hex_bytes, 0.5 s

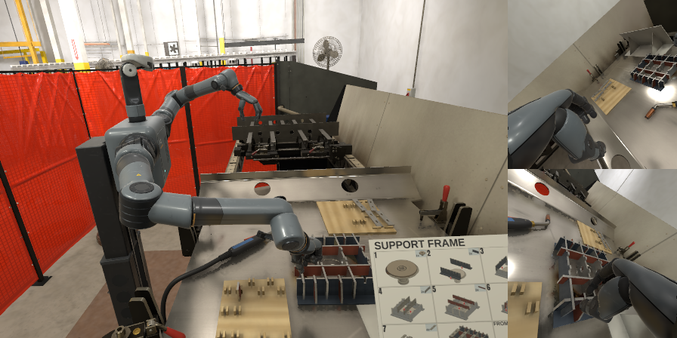R 126 570 703, 6 100 5, 63 -8 78, 3, tips 23 32 124, 25 60 124, 6 44 74, -13 40 66. L -31 228 1383, 0 100 -1, -97 0 23, 45, tips 17 -16 123, 26 -78 125, 6 -77 125, -15 -78 121. Base. Camera 714, -2 34 94, 100 5 0

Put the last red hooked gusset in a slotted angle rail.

95A7167DF81D85C39DF62800800800800800800800800800800800800800800800800800800885800800800800800800800800800800800800800800800
